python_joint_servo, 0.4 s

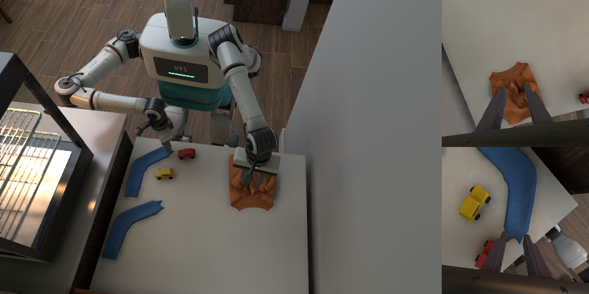R joints 94 21 -92 116 -86 88 -38, 341 -34 773, -1 0 -100, -74 -67 0, 34. L joints 145 -13 146 84 30 74 146, 489 330 932, 0 0 -100, -3 -100 0, 40. Torso joints 194. Base. Camera 888 299 1829, -49 -9 -87, -21 98 1
right.servo_j([1.647, 0.373, -1.602, 2.021, -1.501, 1.533, -0.660])
right.gripper.move(0.034)
left.servo_j([2.535, -0.229, 2.551, 1.467, 0.516, 1.283, 2.542])
left.gripper.move(0.040)
torso.move(0.194)
base.move(0.000, 0.000, 0.000)

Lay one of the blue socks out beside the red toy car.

right.servo_j([1.614, 0.372, -1.635, 2.025, -1.551, 1.506, -0.656])
